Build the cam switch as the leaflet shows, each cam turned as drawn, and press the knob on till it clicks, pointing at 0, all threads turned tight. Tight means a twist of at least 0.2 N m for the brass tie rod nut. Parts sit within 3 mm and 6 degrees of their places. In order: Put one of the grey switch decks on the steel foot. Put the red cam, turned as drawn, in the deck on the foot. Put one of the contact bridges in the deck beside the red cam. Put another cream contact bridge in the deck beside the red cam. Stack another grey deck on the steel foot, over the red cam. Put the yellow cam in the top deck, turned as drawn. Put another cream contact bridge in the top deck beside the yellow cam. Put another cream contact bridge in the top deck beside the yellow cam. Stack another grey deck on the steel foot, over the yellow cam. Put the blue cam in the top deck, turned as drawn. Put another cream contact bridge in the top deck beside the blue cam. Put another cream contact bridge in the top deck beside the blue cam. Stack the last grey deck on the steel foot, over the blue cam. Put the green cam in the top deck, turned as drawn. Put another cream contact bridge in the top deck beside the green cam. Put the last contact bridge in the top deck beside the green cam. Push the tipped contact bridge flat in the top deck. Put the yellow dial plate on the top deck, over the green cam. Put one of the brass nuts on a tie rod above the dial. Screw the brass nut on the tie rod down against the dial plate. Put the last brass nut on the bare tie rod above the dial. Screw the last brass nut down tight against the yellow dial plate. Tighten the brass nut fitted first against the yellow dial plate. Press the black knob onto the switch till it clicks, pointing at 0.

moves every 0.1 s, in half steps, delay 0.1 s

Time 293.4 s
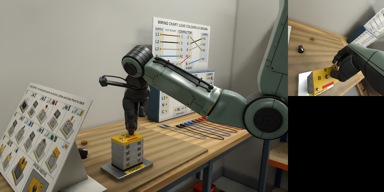C511 R494565440501600501489500599026t520533649i531578650m508578649r487550575e578536382

R502500501500430500500r500499503
R502500501500434500500
R500500500499436502500
R500500500499436502500
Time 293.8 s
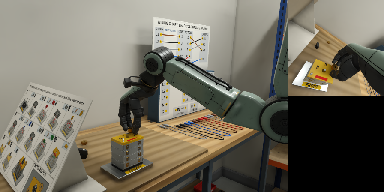C511 R495565441501600500441500581027t520533649i531578650m508579650r487549580e586537380

R502498501499438502500
R501500503499438502500
R499500502500436500500
R499500502500434500500
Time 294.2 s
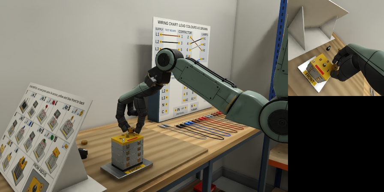C511 R495565441500600500410500544027t520533649i531578650m508579650r487548580e587537381

R502500501498432499500
R502500501498426499500
R499500502500420500500t500504500i500498500m500497500
R499500502498416499500t500502500i499500500m500499500
